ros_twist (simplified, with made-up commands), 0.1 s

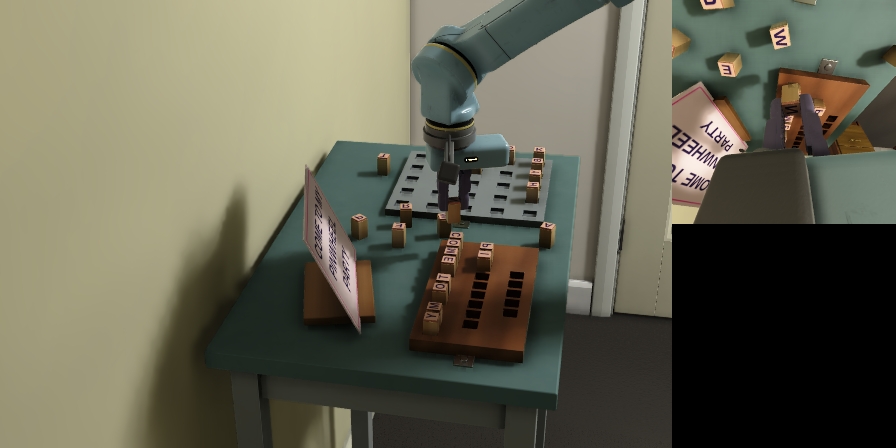R 591 87 902, 1 -1 -100, -93 -36 -1, 16. Camera 405 1307 1516, 24 -85 -47, -97 -25 -4

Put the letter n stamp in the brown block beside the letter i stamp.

twist: {linear: {x: -0.115, y: 0.178, z: -0.003}, angular: {x: -0.01, y: -0.04, z: -0.79}}
gripper: {position: 0.006}
